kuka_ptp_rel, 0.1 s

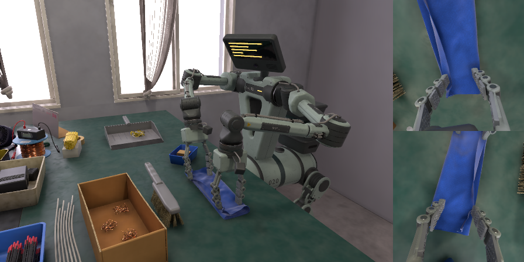R joints 99 -16 -102 56 113 -63 -23, 547 298 783, 2 37 -93, 100 0 1, 63. L joints 72 70 -62 83 82 -100 -79, 548 494 782, 1 0 -100, -100 0 -1, 63. Torso joints 239. Camera 928 1109 1244, -39 -86 -32, -91 41 0

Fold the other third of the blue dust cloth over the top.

R: PTP_REL {A1 -0.14, A2 -0.09, A3 0.00, A4 -0.30, A5 -0.01, A6 -0.06, A7 -0.20}
R: GRIP(65.6)
L: PTP_REL {A1 -0.01, A2 -0.27, A3 -0.04, A4 -0.35, A5 -0.12, A6 0.05, A7 -0.10}
L: GRIP(64.6)
